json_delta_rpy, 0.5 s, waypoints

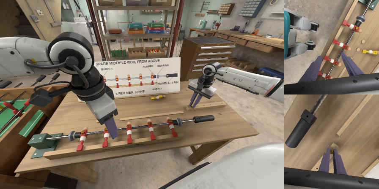R 412 -497 885, 0 0 -100, 96 28 0, 12. L 358 16 1039, 0 0 -100, 93 37 0, 70. Base. Head -22 42. Camera 148 -31 1357, 69 -28 -67, -37 -93 0

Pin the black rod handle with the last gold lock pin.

{"right": {"position": {"x": -1.7, "y": 0.6, "z": 41.0}, "rotation": {"roll": 0.0, "pitch": -0.1, "yaw": -0.5}, "grip": 0.00}, "left": {"position": {"x": -0.1, "y": 0.1, "z": 0.3}}, "head": {"pan": 0.1, "tilt": 0.0}}
